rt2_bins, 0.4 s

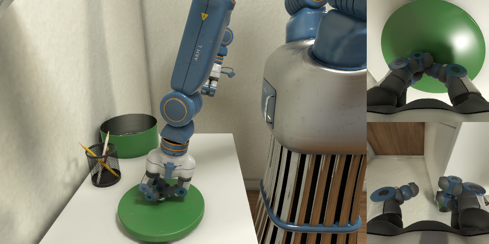R 379 -150 135, 26 17 -95, -2 98 17, 30, tips 0 -27 108, 15 26 110, -16 26 110. L 481 362 46, 22 0 -98, -98 0 -22, 0, tips 0 5 107, 17 -2 108, -18 -22 111. Camera 386 840 424, 9 -92 -39, -100 -8 -4

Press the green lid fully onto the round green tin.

0 128 128 128 128 128 128 189 128 128 128 128 128 128 128 128 128 128 115 169 128 128 128 255 128 128 128 128 128 128 128 128 128
